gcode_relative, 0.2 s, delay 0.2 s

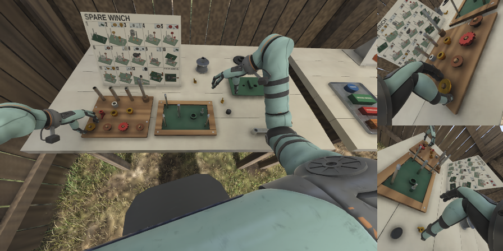R 468 -295 118, 0 0 -100, 58 82 0, 81, tips 13 -10 103, 18 89 104, 3 90 105. L 487 286 30, 0 0 -100, -76 64 0, 45, tips 13 -11 104, 20 -68 105, 5 -68 105. Base. Camera 128 -21 499, 47 -17 -87, -28 -96 4

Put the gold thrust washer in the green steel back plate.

T2 G91 G1 X0.0 Y0.0 Z0.0 A0.0 B0.0 C0.0 S31.6
T2 M100 (thumb) 0.1 -2.0 0.1
T2 M100 (index) 0.0 3.4 0.0
T2 M100 (middle) 0.0 2.8 0.0
